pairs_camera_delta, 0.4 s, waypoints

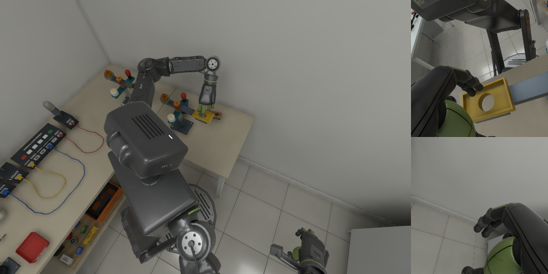R 300 357 615, 1 48 88, 66 -66 35, 53, tips 15 13 124, 24 81 125, 6 81 125, -10 40 66, -21 39 60. L -7 -151 957, 0 46 89, 25 -86 45, 72, tips 15 -4 124, 23 -90 126, 6 -90 125, -10 -40 65, -21 -39 59. Base. Camera 1017, -1 -48 -88

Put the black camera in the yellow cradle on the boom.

R: position x=+0 y=+0 z=+0 rotation rx=+0.0 ry=+0.1 rz=+0.0 grip=+1 thumb thumb_x=+0 thumb_y=+0 thumb_z=+0 index index_x=+0 index_y=+0 index_z=+0 middle middle_x=+0 middle_y=+0 middle_z=+0 ring ring_x=+0 ring_y=+1 ring_z=+0 little little_x=+1 little_y=+0 little_z=-1 | L: position x=-13 y=-52 z=+24 rotation rx=-1.3 ry=-11.2 rz=-18.2 grip=-1 thumb thumb_x=+0 thumb_y=+0 thumb_z=+0 index index_x=+0 index_y=+0 index_z=+0 middle middle_x=+0 middle_y=+0 middle_z=+0 ring ring_x=+0 ring_y=+0 ring_z=+1 little little_x=+0 little_y=-1 little_z=+0 | base forward=+0 left=+0 turn_left=+0.0
